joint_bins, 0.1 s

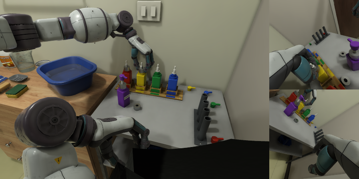R joints 16 -4 -52 138 -67 -115 19, 377 -19 911, 0 -39 -92, 95 -29 12, 50, tips 22 23 154, 30 93 155, 6 93 154. L joints 97 34 -77 64 111 -72 -69, 845 153 937, 0 0 -100, 2 100 0, 21, tips 21 -36 153, 30 -82 155, 5 -73 153. Torso joints 480. Base. Camera 163 -145 1306, 74 37 -57, 44 -90 -2

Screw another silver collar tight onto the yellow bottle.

128 128 128 128 128 128 128 107 128 128 128 128 128 128 128 128 128 128 128 128 128 128 128 128 15 127 134 130 129 122 130 128 128 128 128 128 128 128
